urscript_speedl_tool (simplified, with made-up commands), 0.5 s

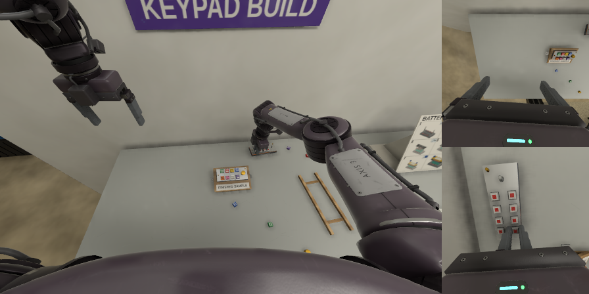R 201 661 499, 0 100 0, 20 0 -98, 15. L -275 263 301, 0 100 0, 100 0 0, 110. Base. Head 0 51. Camera 694, 0 78 62, 100 0 0

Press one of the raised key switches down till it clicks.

right: speedl(in_tool([0.000, 0.000, -0.014, 0.00, 0.00, 0.00]), a=5)
right: rq_move(186)
left: speedl(in_tool([-0.002, 0.000, -0.001, 0.00, 0.00, 0.00]), a=5)
left: rq_move(0)
set_base([0.000, 0.000, 0.000])
set_head([0.00, 0.00])
